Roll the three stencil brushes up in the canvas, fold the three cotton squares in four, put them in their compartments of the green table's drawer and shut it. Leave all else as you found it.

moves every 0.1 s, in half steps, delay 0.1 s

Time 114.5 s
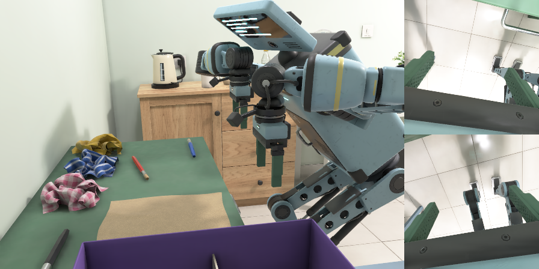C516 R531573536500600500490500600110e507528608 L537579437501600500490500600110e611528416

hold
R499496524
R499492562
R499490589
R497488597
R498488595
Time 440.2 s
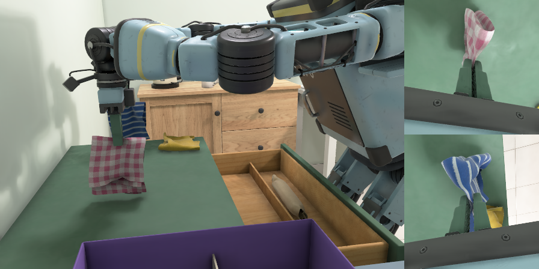C516 R437554532500600500489500599008e501502574 L452557438500600500489500599003e519509400

hold
R502502500
hold
R500500500
hold
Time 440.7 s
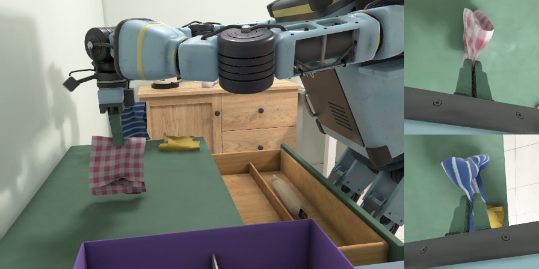C516 R438554531500600500489500599008e501502574 L452557438500600500489500599003e519509400

hold
hold
hold
hold
hold
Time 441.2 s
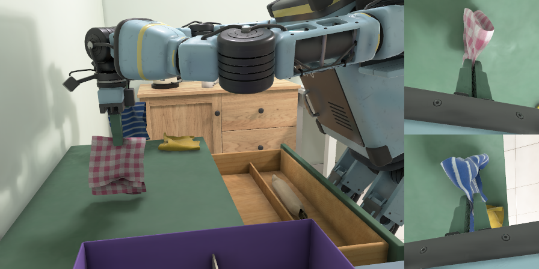C516 R438554531500600500489500599008e501502574 L452557438500600500489500599003e519509400

hold
hold
hold
hold
hold
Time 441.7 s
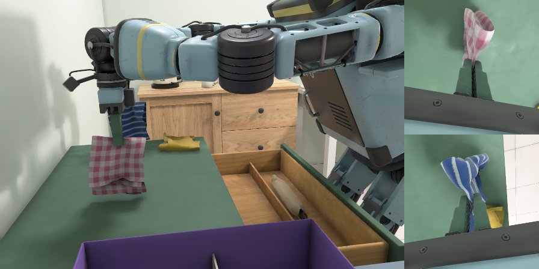C516 R438554531500600500489500599008e501502574 L452557438500600500489500599003e519509400

hold
hold
hold
hold
hold
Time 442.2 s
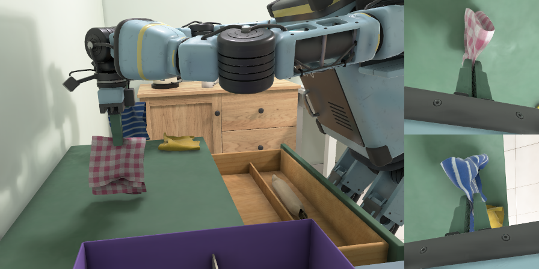C516 R438554531500600500489500599008e501502574 L452557438500600500489500599003e519509400

hold
hold
hold
hold
hold
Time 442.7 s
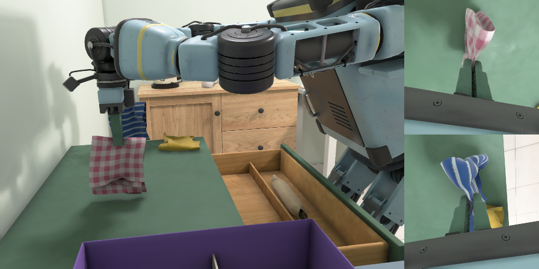C516 R438554531500600500489500599008e501502574 L452557438500600500489500599003e519509400

hold
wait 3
R535496496500500498500e507494529 L538500488500500498500e519502458
R569490494500500496500e514494552 L577498474500500496500
R583486493501500494500e518498554 L596496467501500494500
R583488491501500494500e517500546 L596496468503500494500
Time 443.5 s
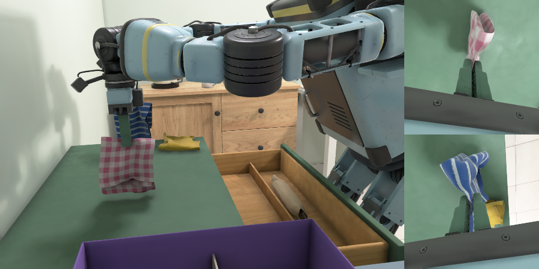C516 R445554531501600501489500599008e503502580 L460557435501600500489501599003e523510392

R582490491501500492500e516500540 L594500470503500492500
R582488491501500492500e514500534 L594500470501500492500
R582488491501500492500e515498532 L594498470501500492500
R583490493501500492500 L594496470501500492500
R585496497501500490500 L586498471501500492500
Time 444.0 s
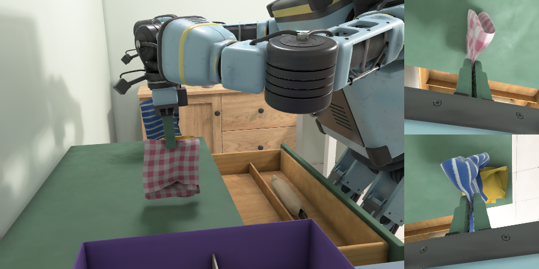C516 R467550528507600501488500599008e507501590 L486557427507600501489500599003e537513373

R586502502499500488500 L577500474501500490500
R586506506501500488500 L573500476501500488500
R584506505501500488500 L571500478501500488500
R586506506502500486500e515504524 L571500476501500488500
R586506506502500486500e514500522 L573500476501500488500
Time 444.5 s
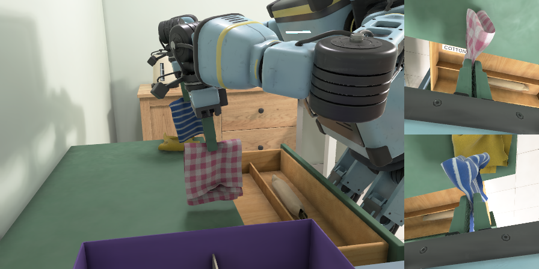C516 R490550529516599502488500599008e511504598 L507556420515599502489500599003e550513362

R586506504501500488500 L573500476501500488500
R584508505501500488500 L571502478499500490500
R570520504 L561508481501500492500
R554534504 L554516484
R546540503 L550520485500500496500
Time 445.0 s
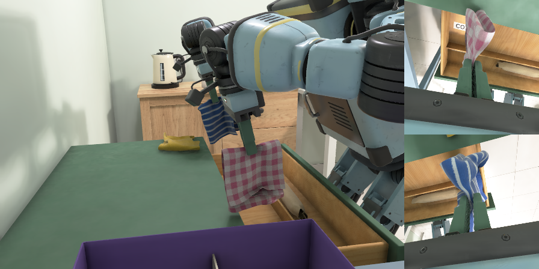C516 R514554530525597503488500599008e515507604 L527558414524597503489500599003e565512353

R544546503 L546526487
R532564504499500506500 L534552488500500504500
R518580502499500512500 L521576490499500510500e537506490
R508582501498500514500 L509580493496500514500
R502570500499500512500 L501568494496500514500
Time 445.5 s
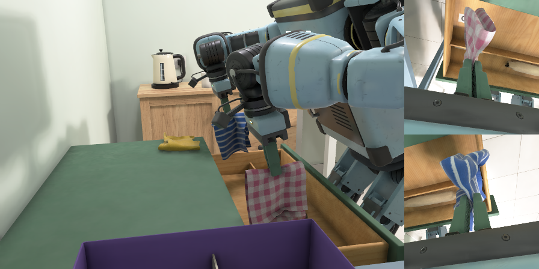C516 R523569531521598503488500599008e518513606 L536569411522598503489500599003e574513350

R500540502499500508500 L500540498499500508500
hold
R500500500 L500500500
hold
hold
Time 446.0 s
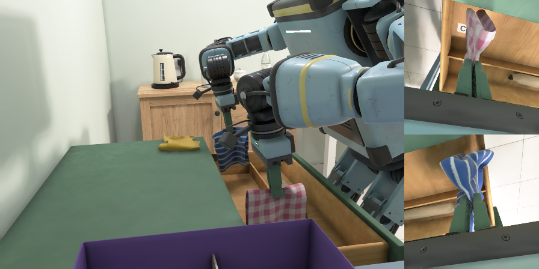C516 R523578531515599502488500599008e520518606 L537578410516599502489500599003e577515350

E500503
E500520
E500545
E500565
E500564
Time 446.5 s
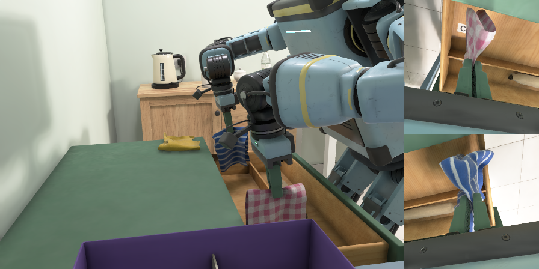C516 R523578531515599502488500599008e519518606 L537578410516599502489500599003e577515350

E500544
hold
hold
hold
hold
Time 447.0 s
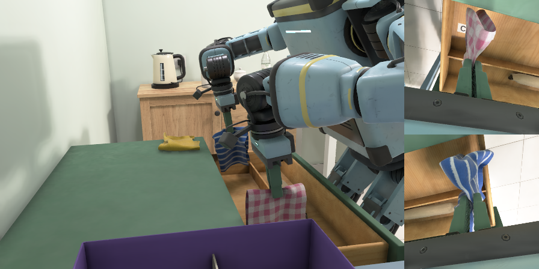C516 R523578531515599502488500599008e519518606 L537578410516599502489500599003e577515350

hold
hold
hold
hold
hold
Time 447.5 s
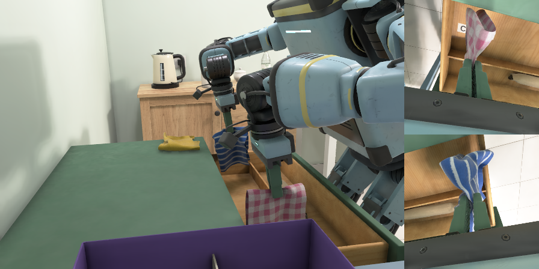C516 R523578531515599502488500599008e519518606 L537578410516599502489500599003e577515350

hold
hold
hold
hold
hold
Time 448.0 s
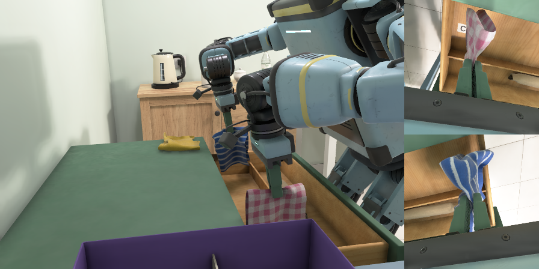C516 R523578531515599502488500599008e519518606 L537578410516599502489500599003e577515350

E500492
E500471
E500448
E500438
E500450
hold
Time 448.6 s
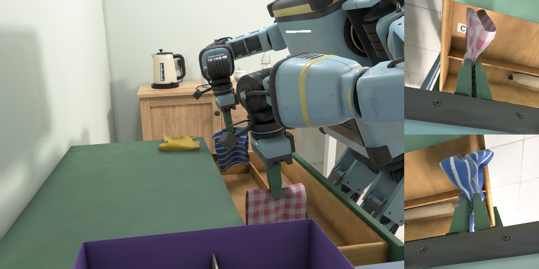C516 R523578531515599502488500599008e519518606 L537578410516599502489500599003e577515350

hold
hold
hold
hold
hold
R491540505499500510500 L494536499499500510500
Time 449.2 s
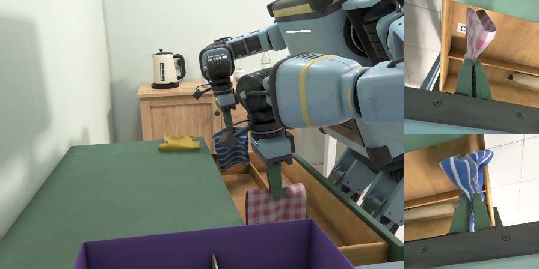C516 R523578531515599502488500599008e519518606 L537578410516599502489500599003e577515350

R487576507498500518500e513528506 L490572501498500518500
R495580491498500516500e503534490 L490576517498500518500
R501562472499500512500 L492560535498500514500
R502546462499500510500 L493548542499500508500
R504536462499500506500 L496540540499500506500
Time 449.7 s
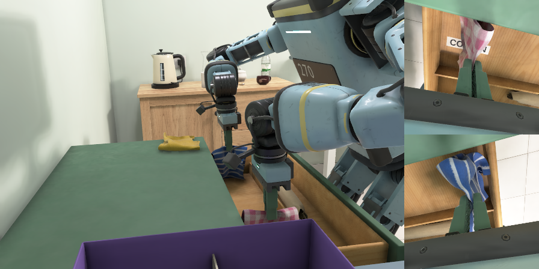C516 R522594528504600500489500599008e520525604 L535594415504600500489500599003e576521352

R504534462499500506500 L496534538499500506500
R504534462 L496534538e473530521
R504536460 L495538544500500502500e469534527
R505540456500500502500 L492542549e466540532
R507542455 L494544552e468544537
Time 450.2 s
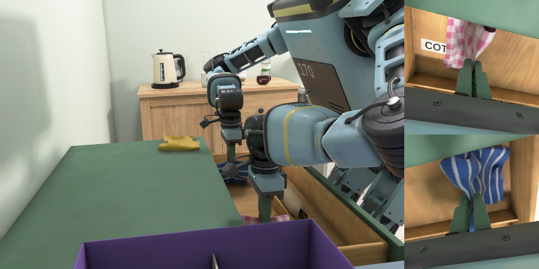C516 R523604517500600500489500599008e517533593 L533604427500600500489500599003e568531358

R505540454 L494542550e472542537
R505536458 L495536546e476536534
R504530464 L496530540
R504528466 L498528538
R504526468 L496526536
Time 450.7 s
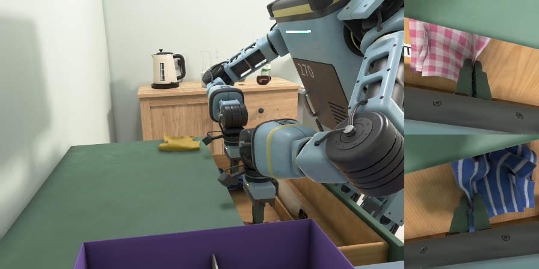C516 R524615505500600500489500599008e516543579 L532615440500600500489501599003e559543370

R502516480 L497516524
L499506508
R500500500
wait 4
R498500502
hold
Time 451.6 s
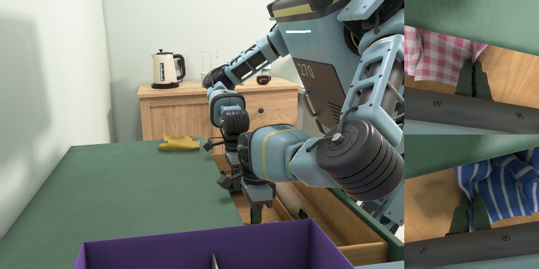C516 R525617502500600500489500599008e516544576 L531617443500600500489500599003e558546372

hold
hold
R500504500 L500504500
R500510500500500500510 L500508502500500500515
R502508496 L499506508
R501502490500500500514 L498502514500500500517
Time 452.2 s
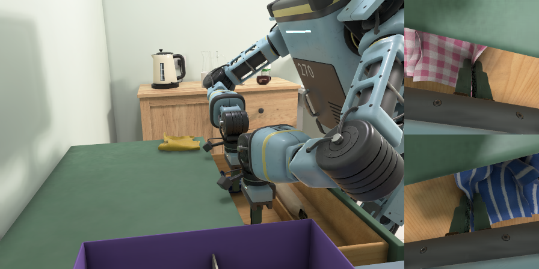C516 R524618503500600500489500599014e516545576 L531618443500600500489500599011e558546373

R501500488 L498500514
R501500488500500500512 L499500512500500500510
R501500488 L499500512
R501496488 L499496512
R501476492e489488493 L499476508
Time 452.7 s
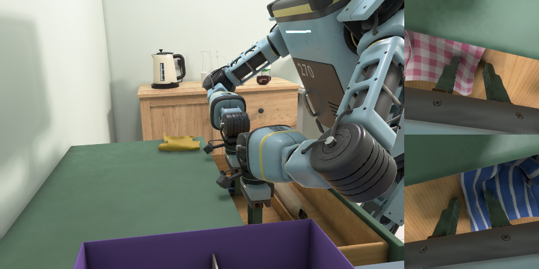C516 R525618500500600500489500599040e516546573 L531618446500600500489500599038e557548375

R500454498e484476500 L500454500
R505442513500500496500 L507444491500500496500
R511442527501500492500 L514442481501500492500
R513444532501500490500 L519444478501500490500e501468472
R513444532501500490500 L519444478501500490500e501466474
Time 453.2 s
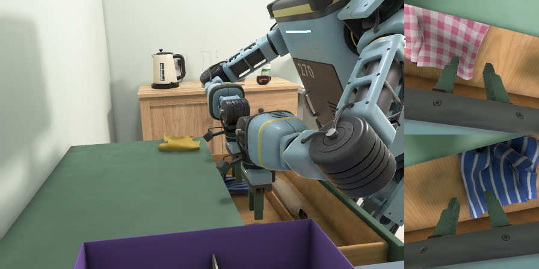C516 R526607502503600500489500599040e513540576 L533607445503600500489500599038e556544372

R512442534501500490500 L519444478501500490500e505468474
R513446532501500492500 L518446480501500492500e504472478
R508468519503500494500 L513468489
L502490496500500498500
R500500500
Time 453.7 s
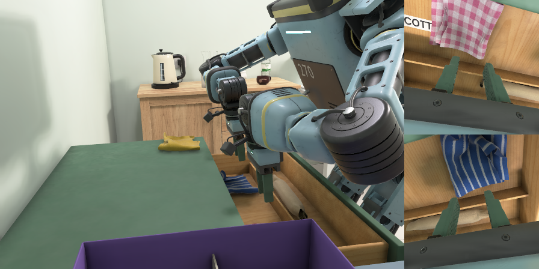C516 R529593509510600501489500599040e512534584 L537593440510600501489500599038e557536366

hold
R496496502 L498496498
R475476507500504500500 L488480483500510498500
R452454513498506500500 L474462465500518498500
R440442515498506500500 L466454458500522496500
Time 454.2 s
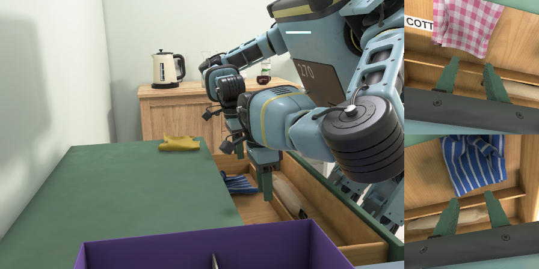C516 R527591510510599502490500599040e512532585 L536592438511599501492500600038e557535365

R440444515500506500500e492454519 L466454458500524496500
R434462519500508502500e496460520 L466454458500524496500
R427482524499508506500 L467456454498524498500
R424492528501506506500 L462468445500526500500
R425490526501506508500 L455478439502528502500
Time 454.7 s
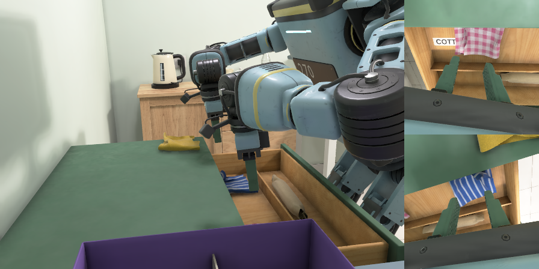C516 R507580516508600500497500600040e511521592 L526578425513599498516500599038e559522359

R427490526499508508500 L453484432502530504500
R425490526499508508500 L453484432499530506500
R425490526499506508500 L453484432499530506500
R431492524501506506500 L455486437502530504500
R458496517502504504500 L472492461502518502500
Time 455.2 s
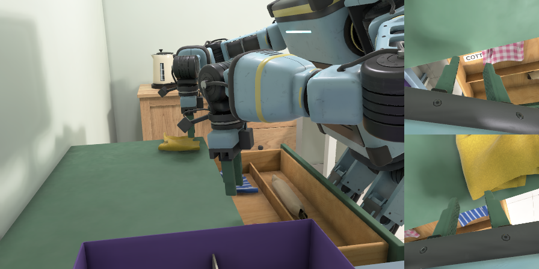C516 R489577522502600500502500600040e512519595 L514574409509600496540500592038e563517355

R485498506
hold
hold
R491524495504496500528e492502485
R483548490506494499500
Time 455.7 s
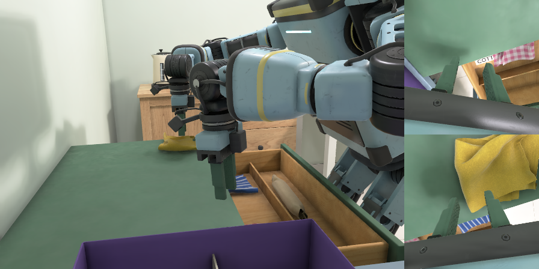C516 R483577524500600500504500600040e511518594 L511573404508600496547500588038e564516355

R487554490504494498500
R496546498502498500500
R502532502
R500518502
R500514500 L500500500500502500500
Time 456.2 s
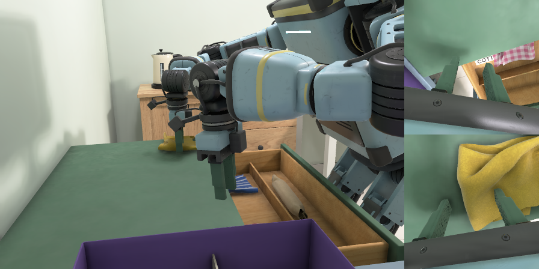C516 R481588523500600504501496600068e511522590 L511573404508600496547500588038e564516355

R500514498
hold
hold
hold
R502502498502500500495
R504502496504500500489
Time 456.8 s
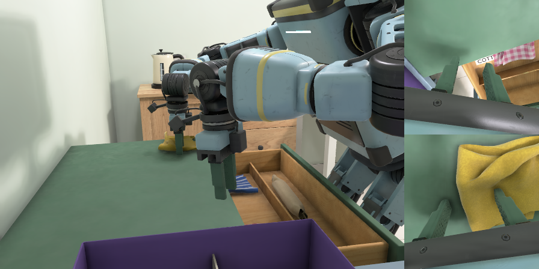C516 R481591523500600503501497600068e511524590 L511573404508600496548500588038e564516355

R507502495504500500500
R507502495504500500494
R509502493504498498500
R509504493504498498495
R509504493504500498500
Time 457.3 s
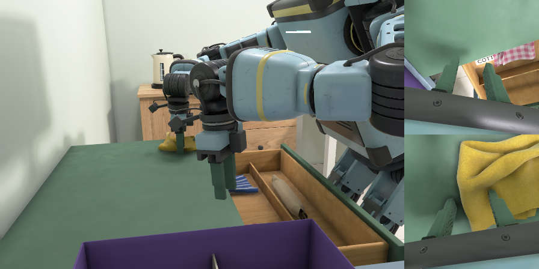C516 R482590522499600506501494600050e510524588 L511573404508600496548500588038e564516355

R511504493504500498495
R511504491504498498500
R511504493504498498500
hold
R506506497502500498500
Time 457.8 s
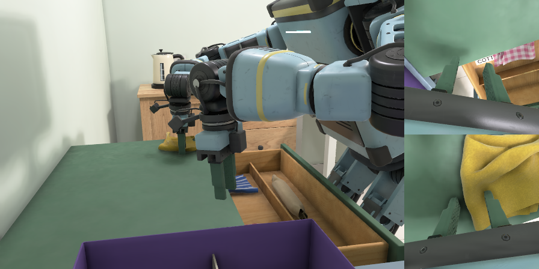C516 R483590520499600510501490600039e509524586 L511573404508600496548500588038e564516355

hold
hold
R506494499494498497500
R504486498488498499515
R493484505490500501500
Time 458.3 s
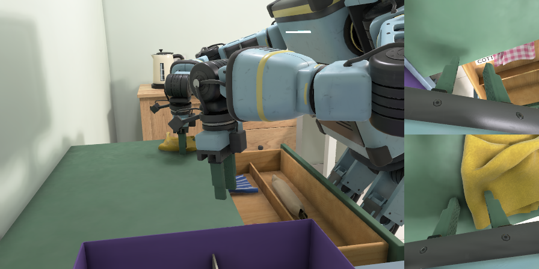C516 R484590520500600509501491600040e509524586 L511573404508600496548500588038e564516355

R487494513494500499525
R482500516496500500500
R484506514496500500500
R491512507
R498516504e500500500
